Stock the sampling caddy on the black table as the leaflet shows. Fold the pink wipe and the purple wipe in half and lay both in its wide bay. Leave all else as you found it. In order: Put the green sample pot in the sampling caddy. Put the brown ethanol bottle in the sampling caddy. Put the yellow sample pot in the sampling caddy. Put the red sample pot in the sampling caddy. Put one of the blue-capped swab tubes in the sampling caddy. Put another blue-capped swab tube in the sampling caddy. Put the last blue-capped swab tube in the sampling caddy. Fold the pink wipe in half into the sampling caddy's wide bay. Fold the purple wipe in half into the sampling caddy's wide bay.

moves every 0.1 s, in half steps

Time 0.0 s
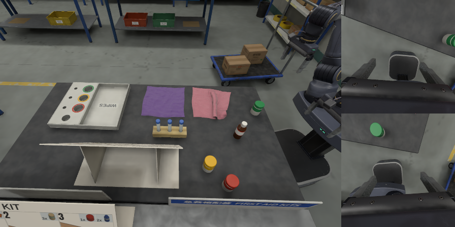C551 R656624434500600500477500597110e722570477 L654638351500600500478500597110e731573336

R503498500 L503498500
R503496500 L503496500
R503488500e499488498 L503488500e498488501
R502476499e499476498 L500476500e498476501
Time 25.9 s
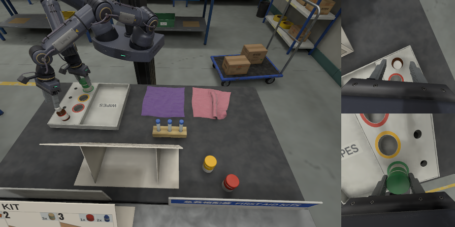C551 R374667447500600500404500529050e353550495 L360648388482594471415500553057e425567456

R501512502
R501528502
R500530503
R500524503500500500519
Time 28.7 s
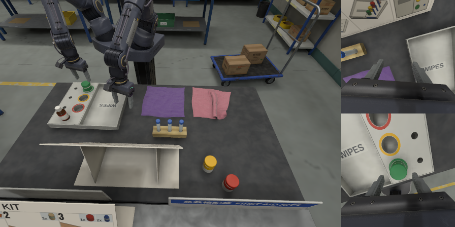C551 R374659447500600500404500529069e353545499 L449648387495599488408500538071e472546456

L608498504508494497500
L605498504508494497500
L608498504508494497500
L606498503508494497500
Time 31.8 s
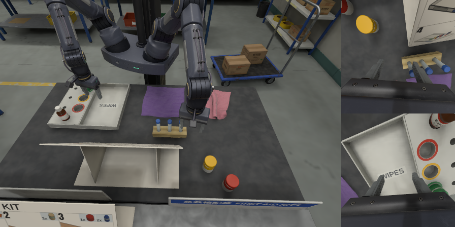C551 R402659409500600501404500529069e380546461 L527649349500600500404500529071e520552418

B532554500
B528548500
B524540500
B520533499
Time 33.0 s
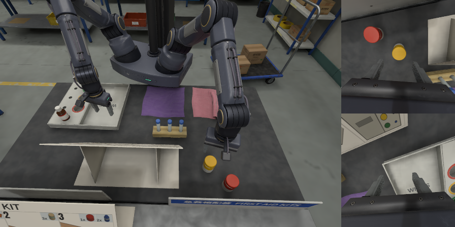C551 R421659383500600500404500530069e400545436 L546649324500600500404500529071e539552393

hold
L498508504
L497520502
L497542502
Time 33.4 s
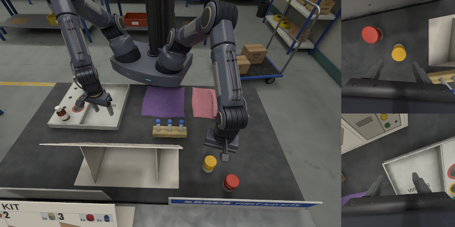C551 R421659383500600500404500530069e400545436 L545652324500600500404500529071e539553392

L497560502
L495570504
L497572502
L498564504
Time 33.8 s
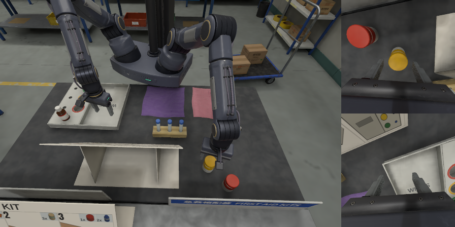C551 R421659383500600500404500530069e400545436 L545667324500600500404500529071e540560387

L500552503
L500536503
L498522501
L498508501
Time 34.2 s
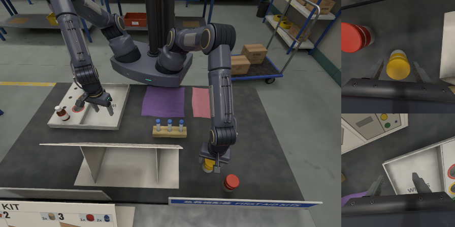C551 R421659383500600500404500530069e400545436 L545675324500600500404500529071e540565384

hold
hold
L500496503500500500476
hold
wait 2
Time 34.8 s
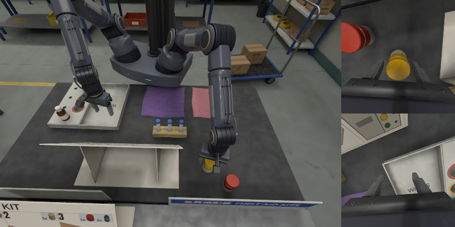C551 R421659383500600500404500530069e400545436 L545675324500600500404500529063e540565384

hold
hold
R500496503 L500496503
R498486501 L500484503500500500496
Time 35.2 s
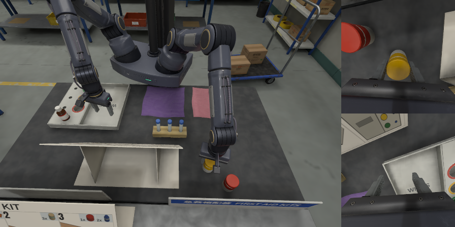C551 R421658383500600500404500530069e400545436 L545675324500600500404500529050e540565384

R497472502 L497466502
R488446501 L494436505
R478426502 L493412511
R463412498 L485396520500502500500
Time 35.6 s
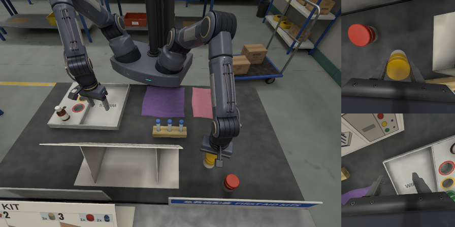C551 R418646383500600500404500530069e398541441 L544660325500600500404500529050e539558388

R448412498 L475394530
R433416496 L461402544500502500500
R429426497 L452418556500502500500
R422432495 L442436566500504500500
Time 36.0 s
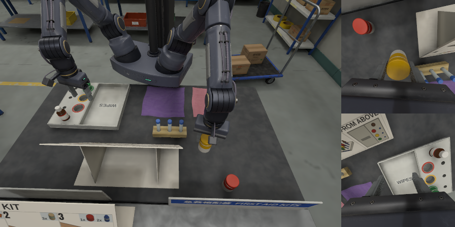C551 R404629382500600500404500529069e393536451 L535641335500600499405500531050e537542400

R421436496 L434450575
R429446497 L429468581502504499500
R439454497 L426480584500504500500
R458468498 L426492584501504502500
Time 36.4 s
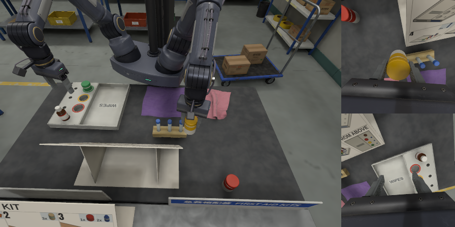C551 R389618381500600500404500530069e389535455 L520635352501600499406501534050e534532413

R476478499 L426498587501504502500
R488490501 L426506587500504500500
L426510584500504500500
L422512582501504502500
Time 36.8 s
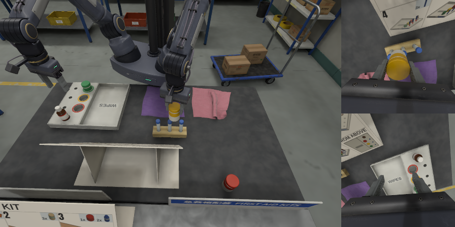C551 R387616381500600500404500530069e388535456 L505637370501600499407501537050e533527422

L421512577501504502500
L417512576500504500500
L416512574500504500500
L415514570501504502500
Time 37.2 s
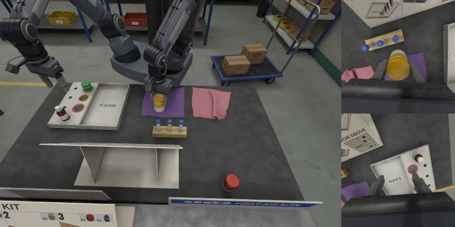C551 R387616381500600500404500530069e388535456 L487640386500600499408501539050e528525423

L412514566501504502500
L409514562501504502500
L405514560500506500500
L404512555
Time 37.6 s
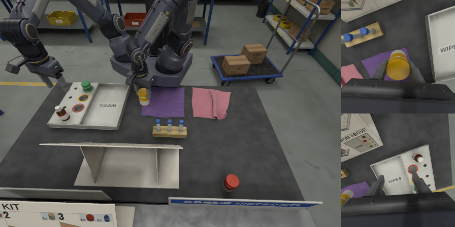C551 R387616381500600500404500530069e388535456 L467644399501600499410501543050e517526420

L403512551501504502500
L400514548501504502500
L398514545500504500500
L397512540500504500500e416524490
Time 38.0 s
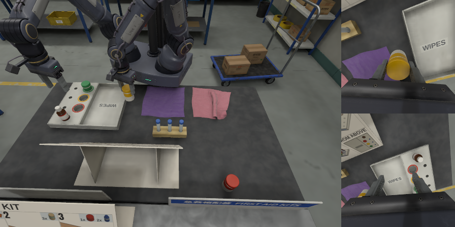C551 R387616381500600500404500530069e388535456 L446647409501600500411501545050e499529417

L396512539501504502500e417528492
L398514532500504503500e419530498
L395514529498504501500
L393512526500504500500
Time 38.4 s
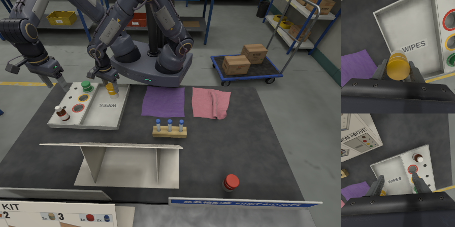C551 R387616381500600500404500530069e388535456 L423650415501600500412501548050e481535417

L393512526501504502500
L393512526500504503500
L395512525498504501500
L396514523498504501500
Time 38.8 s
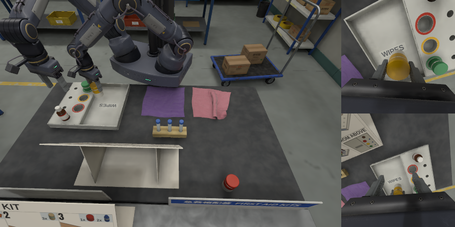C551 R387616381500600500404500530069e388535456 L400653421501600500413501550050e464545420

L395516525501504502500
L399516524501504502500
L403520523500504503500
L424524517498504501500
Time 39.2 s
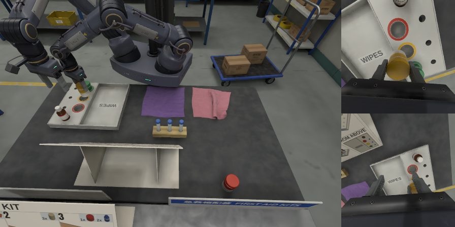C551 R387616381500600500404500530069e388535456 L378657426501600500415501553050e449559425

L444526513
L472522507
L491520502500500503500
L502510499
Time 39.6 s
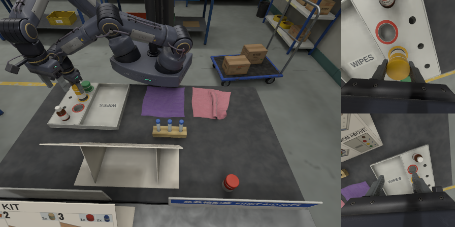C551 R387616381500600500404500530069e388535456 L373663427500600500415500553050e443568428

L504504499
hold
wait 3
R506498501
R507498499
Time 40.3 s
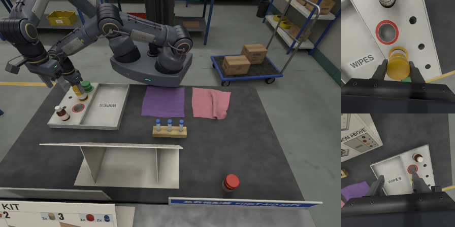C551 R387616381500600500404500530069e388535456 L373663427500600500415500553050e443568428

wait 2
L503498500
hold
L504500502
L502502503
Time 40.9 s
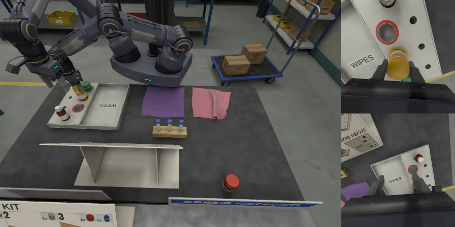C551 R387616381500600500404500530069e388535456 L373663427500600500415500553050e443568428

L502512503
L502524503
L504524502
hold
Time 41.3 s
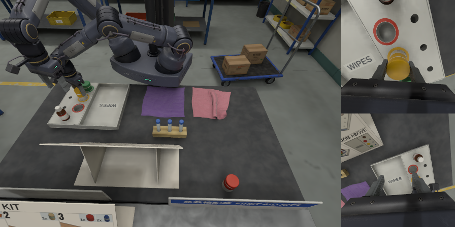C551 R387616381500600500404500530069e388535456 L373668427500600500415500553050e442570428

L503500500
hold
hold
L501514502
L501528502
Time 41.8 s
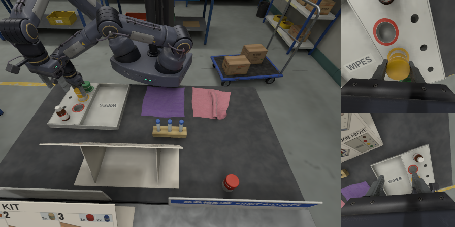C551 R387616381500600500404500530069e388535456 L373669427500600500415500553050e441571428

L503530500
L503522500500500500519
L504512502
hold
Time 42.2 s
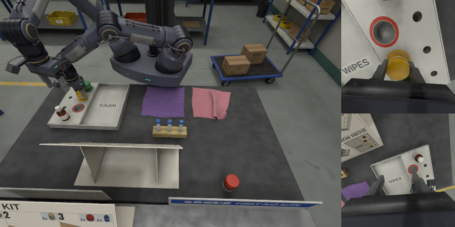C551 R387616381500600500404500530069e388535456 L373673427500600500415500553050e440574428

hold
hold
hold
L503494500
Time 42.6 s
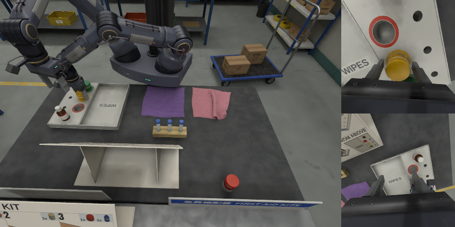C551 R387616381500600500404500530069e388535456 L373674427501600500415501553069e440574428

L503482500e505494493
L503468500e509486493
L503446500
L510428500500500500503
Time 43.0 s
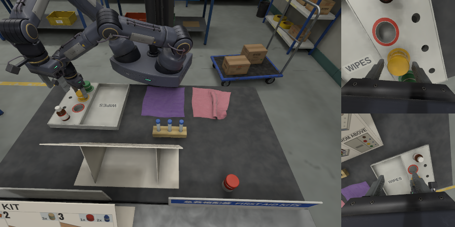C551 R387616381500600500404500530069e388535456 L373668427501600500415501553069e442571427

L535426493498498501500
L563438483498496501500
L587454475498494501500
L602468471498494501500
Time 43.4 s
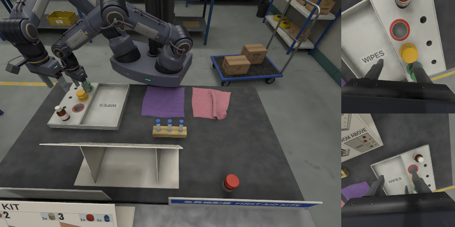C551 R387616381500600500404500530069e388535456 L385655424499600499414500551072e452555424

L608480469498492501500
L610486469497492500500
L612492468497492500500
L612494468500494500500e574458477
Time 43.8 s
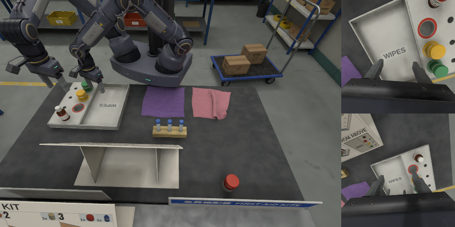C551 R387616381500600500404500530069e388535456 L407652417498600497411500546072e468542420

L612496468500494500500e574462477
L610496469497492500500e571466487
L608496469497492500500
R504498502500500500472 L608496469497492500500
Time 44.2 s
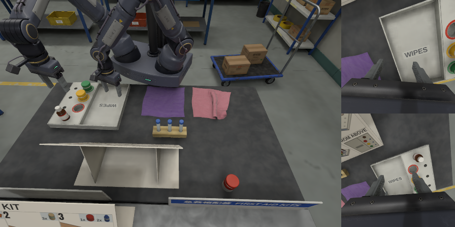C551 R388616381500600500404500530069e388535456 L428651410498600496409500542072e484534417

R516502500500498500500 L610496465497492500500
R532508498498494501500 L607496461497494500500
R558516495497488502500 L606496457497494500500
R582522494496484501500 L605496456497492500500
